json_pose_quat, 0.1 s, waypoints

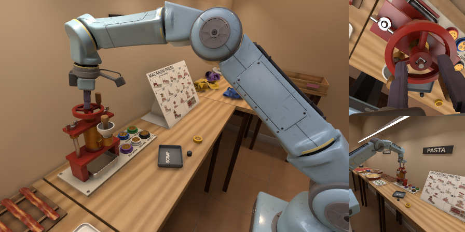R 716 52 273, 9 10 -99, 73 -68 -1, 36. Base. Camera 266 385 528, 38 -79 -48, -88 -46 7
{"arm": {"position": [0.716, 0.052, 0.273], "rotation": [0.031, -0.914, -0.399, -0.060], "gripper": 0.036}, "base": [0.000, 0.000, 0.000]}

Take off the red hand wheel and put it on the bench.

{"arm": {"position": [0.716, 0.052, 0.261], "rotation": [0.026, -0.917, -0.393, -0.060]}}
